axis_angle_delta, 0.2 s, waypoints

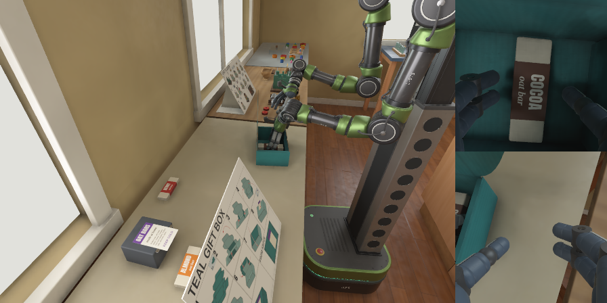R 436 -223 984, 55 15 -82, 26 -97 0, 46, tips 0 -32 146, 12 31 146, -12 31 147. L 468 -31 888, 33 -2 -95, -2 -100 1, 67, tips 0 43 145, 12 -41 147, -12 -41 147. Base. Camera 558 1026 1554, 10 -82 -57, -99 -10 -3

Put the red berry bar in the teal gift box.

right position: 0.0 0.0 0.0; gripper: 4.6; thumb: 0.0 0.0 0.0; index: 0.0 0.0 0.0; middle: 0.0 0.0 0.0
left position: -0.3 0.1 4.1; rotation: 0.91 0.30 0.27 0.1; gripper: 7.1; thumb: 0.0 0.2 0.0; index: 0.0 -0.2 0.0; middle: 0.0 -0.2 0.0
base: 0.0 0.0 0.0
